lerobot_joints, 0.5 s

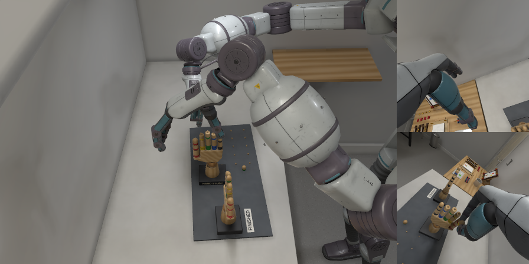R joints 78 43 -65 83 99 -70 -48, 749 -165 283, 2 0 -100, 17 99 1, 2, tips 21 42 153, 24 73 154, 9 56 79. L joints 87 33 -42 90 49 -101 35, 804 205 568, 0 0 -100, -100 0 0, 119, tips 22 14 152, 30 -130 154, 6 -130 154. Torso joints 554. Base. Camera 841 861 1215, -6 -72 -69, -99 14 -5
{"right_j1.pos": 78.3, "right_j2.pos": 42.6, "right_j3.pos": -65.3, "right_j4.pos": 82.7, "right_j5.pos": 99.2, "right_j6.pos": -70.0, "right_j7.pos": -48.3, "right_grip.pos": 2, "right_thumb_x.pos": 21.4, "right_thumb_y.pos": 41.8, "right_thumb_z.pos": 152.6, "right_index_x.pos": 24.1, "right_index_y.pos": 73.2, "right_index_z.pos": 154.2, "right_middle_x.pos": 8.9, "right_middle_y.pos": 55.8, "right_middle_z.pos": 78.7, "left_j1.pos": 86.8, "left_j2.pos": 33.3, "left_j3.pos": -42.3, "left_j4.pos": 89.9, "left_j5.pos": 48.8, "left_j6.pos": -100.7, "left_j7.pos": 34.6, "left_grip.pos": 100, "left_thumb_x.pos": 21.6, "left_thumb_y.pos": 13.6, "left_thumb_z.pos": 151.9, "left_index_x.pos": 29.9, "left_index_y.pos": -129.6, "left_index_z.pos": 153.6, "left_middle_x.pos": 5.8, "left_middle_y.pos": -130.1, "left_middle_z.pos": 154.5, "t1.pos": 554.5, "forward.pos": 0.0, "left.pos": 0.0, "turn_left.pos": 0.0}

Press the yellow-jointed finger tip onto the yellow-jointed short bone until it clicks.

{"right_j1.pos": 78.5, "right_j2.pos": 40.0, "right_j3.pos": -66.0, "right_j4.pos": 84.0, "right_j5.pos": 97.5, "right_j6.pos": -68.6, "right_j7.pos": -45.2, "right_grip.pos": 0, "right_thumb_x.pos": 22.4, "right_thumb_y.pos": 51.8, "right_thumb_z.pos": 149.6, "right_index_x.pos": 25.6, "right_index_y.pos": 63.0, "right_index_z.pos": 150.7, "right_middle_x.pos": 8.9, "right_middle_y.pos": 55.9, "right_middle_z.pos": 78.7, "left_j1.pos": 86.8, "left_j2.pos": 33.3, "left_j3.pos": -42.3, "left_j4.pos": 90.0, "left_j5.pos": 48.8, "left_j6.pos": -100.7, "left_j7.pos": 34.6, "left_grip.pos": 100, "left_thumb_x.pos": 21.6, "left_thumb_y.pos": 13.6, "left_thumb_z.pos": 151.9, "left_index_x.pos": 29.9, "left_index_y.pos": -129.6, "left_index_z.pos": 153.6, "left_middle_x.pos": 5.8, "left_middle_y.pos": -130.1, "left_middle_z.pos": 154.5, "t1.pos": 554.2, "forward.pos": 0.2, "left.pos": 0.1, "turn_left.pos": 0.0}
